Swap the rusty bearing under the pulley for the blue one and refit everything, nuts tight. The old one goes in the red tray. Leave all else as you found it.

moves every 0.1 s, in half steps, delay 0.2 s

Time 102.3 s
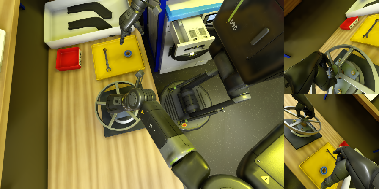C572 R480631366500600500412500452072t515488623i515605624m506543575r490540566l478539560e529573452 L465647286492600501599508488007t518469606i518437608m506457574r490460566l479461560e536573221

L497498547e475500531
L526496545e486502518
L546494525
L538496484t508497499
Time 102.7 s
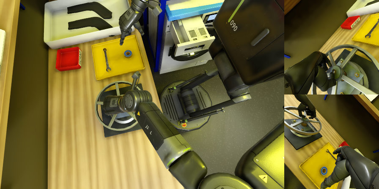C572 R480631366500600500412500452072t515488623i515605624m506543575r490540566l478539560e529573451 L462648285493600501599507489009t514471607i518437608m506457574r490460566l479461560e534573223

L512500446t502499500
L479500448
L458502464t499500500
L468498524e471498534
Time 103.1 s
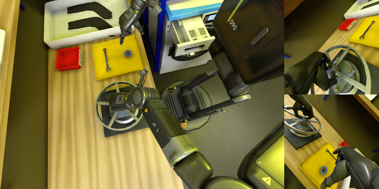C572 R480631367500600500412500452072t515488623i515605624m506543575r490540566l478539560e529573452 L468647288492600502599508486009t518469606i518434609m506457574r490460566l479461560e537573219

L488496558e463500545
L524496549e486502518
L546496525t506498499e507504492
L538496484t508497499e526498468
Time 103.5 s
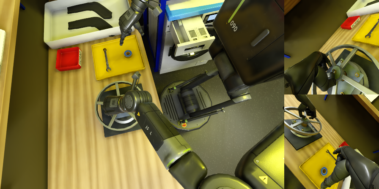C572 R480631365500600500412500452072t515488623i515605624m506543575r490540566l478539560e529573451 L462647285493600501599507488009t515470607i518437608m506457574r490460566l479461560e534573223

L514498445t502499499e533492461
L479498448e514490482
L454500462t499501500
L467500522
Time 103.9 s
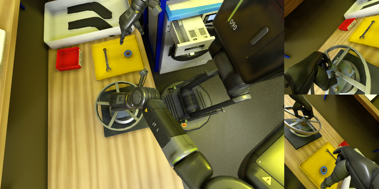C572 R480631367500600500412500452072t515488623i515605624m506543575r490540566l478539560e529573452 L469647288492600502599508487008t518469606i518435608m506457574r490460566l479461560e537573219

L490496557
L525496551
L547494527t505499500e507500492
L539494486t508498499
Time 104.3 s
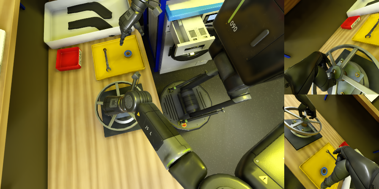C572 R480631365500600500412500452072t515488623i515605624m506543575r490540566l478539560e529573451 L462648285493600500599507489008t513470606i518437608m506457574r490460566l479461560e534573223

L513498443t502499500
L478500447
L457502462t499500500
L468500524e471500534
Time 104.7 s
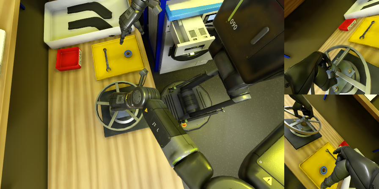C572 R480631367500600500412500452072t515488623i515605624m506543575r490540566l478539560e529572452 L468647288492600502599508486009t518469606i519435608m506457574r490460566l479461560e537573219

L491498559e463500545
L524496549e486504518
L546492525t506498499e507504492
L537494483t508497499e526498468
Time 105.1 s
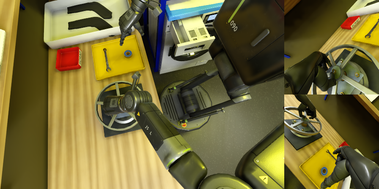C572 R480631365500600500412500452072t515488623i515605624m506543575r490540566l478539560e529573451 L463648285493600500599507489009t512471607i518437608m506457574r490460566l479461560e534572223

L513500443t502499500e533492461
L478500447
L454500462t499500500
L467498522
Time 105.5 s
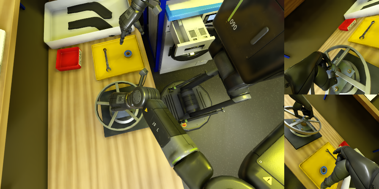C572 R480631367500600500412500452072t515488623i515605624m506543575r490540566l478539560e529573452 L468647288492600502599508486008t519469606i519435608m506457574r490460566l479461560e537572220

L491496559
L527498550e486504518
L547494527
L538494484t508498498
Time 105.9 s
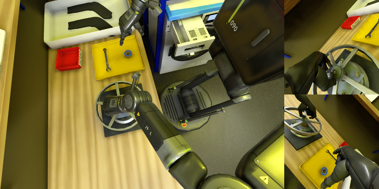C572 R480631365500600500412500452072t515488623i515605624m506543575r490540566l478539560e529573451 L462647284493600501599507489008t515470607i518437608m506457574r490460566l479461560e534573223

L513500443t502499499
L478500447
L454502462t499500501e492492509
L467500517e471496534
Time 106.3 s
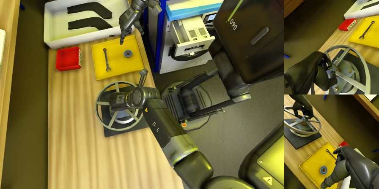C572 R480631367500600500412500452072t515488623i515605624m506543575r490540566l478539560e530573452 L469646288492600502599508486008t519469606i519435608m506457574r490460566l479461560e537573219

L490498557
L525496551
L547494527
L536496481t506498498
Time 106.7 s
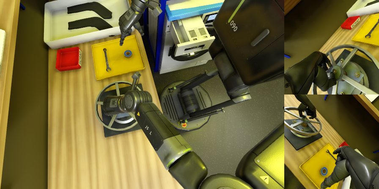C572 R480631365500600500412500452072t515488623i515605624m506543575r490540566l478539560e529573451 L462647285493600500599507489008t513470607i518437608m506457574r490460566l479461560e534572223

L514500445t501499499e531488462
L491500462
L484502495t499500500
L487498520
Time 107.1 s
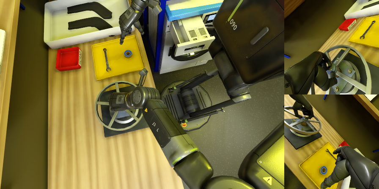C572 R480631367500600500412500452072t515488623i515605624m506543575r490540566l478539560e529573452 L468646286492600501599508487009t518469606i518433609m506457574r490460566l479461560e537572219

hold
hold
hold
L502498499
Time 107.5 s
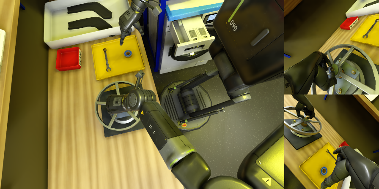C572 R480631366500600500412500452072t515488623i515605624m506543575r490540566l478539560e529573451 L465647286492600501599508488007t517469606i518437608m506457574r490460566l479461560e535572221

L494498489
L482500476
L480500490
L490498530
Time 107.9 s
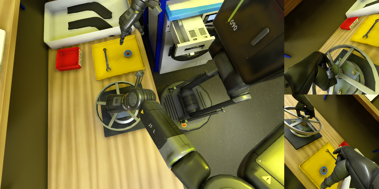C572 R480631366500600500412500452072t515488623i515605624m506543575r490540566l478539560e529573451 L465647286492600501599508488007t517469606i518437608m506457574r490460566l479461560e535572221

L512498550
L540496537e496502505
L548496507t510498500
L526496458
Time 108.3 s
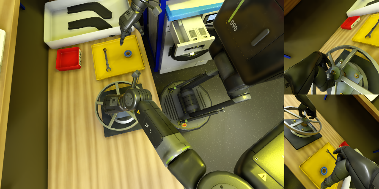C572 R480631365500600500412500452072t515488623i515605624m506543575r490540566l478539560e529573451 L463647286492600500599508489009t509471606i518437608m506457574r490460566l479461560e534573223

L497498445t501500500
L464500452t499500500
L455500476e481494521
L468498521e469498538
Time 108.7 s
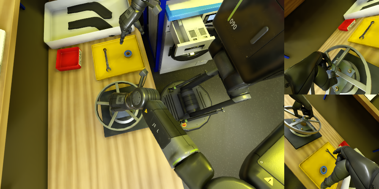C572 R480631368500600499412500453072t515488623i515605624m506543575r490540566l478539560e530573452 L468647288492600502599508486008t519469606i519435608m506457574r490460566l479461560e537572219

L506500552e472506536
L538496541e496506505
L547496510t507498499e516502481
L527496460e531496462
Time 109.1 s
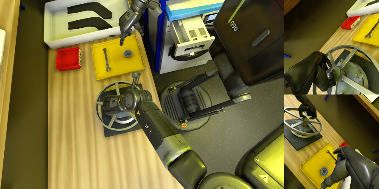C572 R480631364500600500412500452072t515488623i515605624m506543575r490540566l478539560e529573451 L463647285492600500599508489009t512471607i518437607m506457574r490460566l479461560e534572223

L496498444t501500500e523494473
L464502452t499500500e500494500
L455502476
L471500524
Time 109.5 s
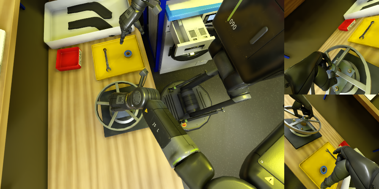C572 R480631368500600499412500453072t515488623i515605624m506543575r490540566l478539560e530573452 L468646288492600502599508486008t518469606i519435608m506457574r490460566l479461560e537572219

L505500554
L538496541
L547494510t507499500e514498482
L529496461e530490463
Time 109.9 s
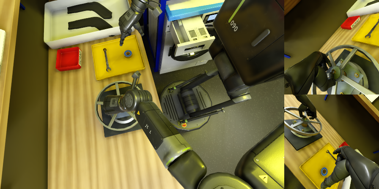C572 R480631364500600500412500452072t515488623i515605624m506543575r490540566l478539560e529573451 L462647285493600501599507489008t513470606i518437607m506457574r490460566l479461560e534572223

L502498452t501500500
L483500473
L478500487
L484500489
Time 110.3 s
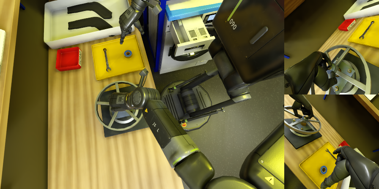C572 R480631368500600499412500453072t515488623i515605624m506543575r490540566l478539560e530573452 L468647288492600502599508486008t518469606i519435608m506457574r490460566l479461560e536571219

hold
L500498503
hold
hold
